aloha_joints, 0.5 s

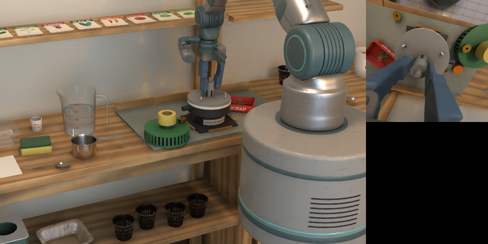R joints -13 54 89 -1 33 1, 643 144 140, 7 1 -100, -23 97 -1, 31. Torso joints 326. Base. Camera -1252 515 867, 90 -14 -41, -15 -99 2
[-0.234, 0.934, 1.553, -0.011, 0.583, 0.010, 0.34, 0.326, 0.000, 0.000, 0.000]

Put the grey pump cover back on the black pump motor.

[-0.236, 0.933, 1.553, -0.014, 0.586, 0.012, 0.52, 0.326, 0.000, 0.000, 0.000]
